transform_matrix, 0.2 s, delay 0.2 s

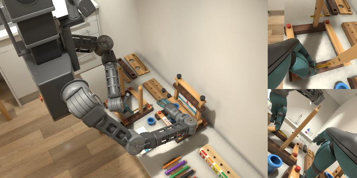R 512 -200 124, 5 67 -74, -12 74 66, 96, tips 15 -12 123, 21 106 124, 4 106 125, -13 107 122. L 353 -81 93, 56 -31 -77, 7 -90 42, 0, tips 15 -37 124, 16 -55 126, 7 -45 64, -10 -42 57. Base. Camera -114 -946 1366, 34 59 -73, 85 -53 -3
right matrix: -0.991 -0.122 0.048 0.512 -0.058 0.738 0.673 -0.200 -0.118 0.664 -0.738 0.124; gripper: 0.096; thumb: 0.015 -0.012 0.123; index: 0.021 0.106 0.124; middle: 0.004 0.106 0.125; ring: -0.013 0.107 0.122
left matrix: 0.829 0.071 0.555 0.353 0.288 -0.905 -0.314 -0.081 0.480 0.420 -0.770 0.093; gripper: 0.000; thumb: 0.015 -0.037 0.124; index: 0.016 -0.055 0.126; middle: 0.007 -0.045 0.064; ring: -0.010 -0.042 0.057
base: 0.000 0.000 0.000

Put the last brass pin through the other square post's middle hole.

right matrix: -0.991 -0.121 0.048 0.512 -0.057 0.738 0.673 -0.200 -0.117 0.664 -0.738 0.124
left matrix: 0.799 0.061 0.598 0.359 0.294 -0.907 -0.301 -0.080 0.524 0.417 -0.743 0.097; thumb: 0.017 -0.045 0.122; index: 0.017 -0.046 0.123
